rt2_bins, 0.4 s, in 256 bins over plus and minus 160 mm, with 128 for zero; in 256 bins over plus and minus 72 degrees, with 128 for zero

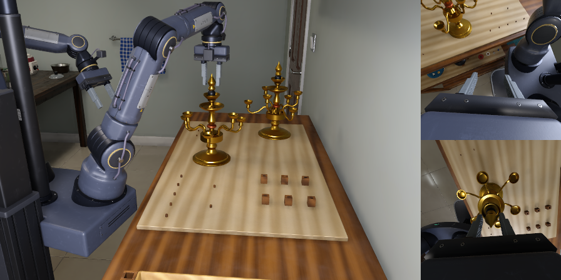R 407 -384 299, 0 0 -100, 5 -100 0, 37. L 290 -36 222, -13 -56 -82, -97 24 0, 60. Base. Camera -794 -830 581, 87 33 -36, 35 -94 0

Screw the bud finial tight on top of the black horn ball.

0 128 128 128 128 128 211 170 128 128 128 128 128 128 115 128 128 128
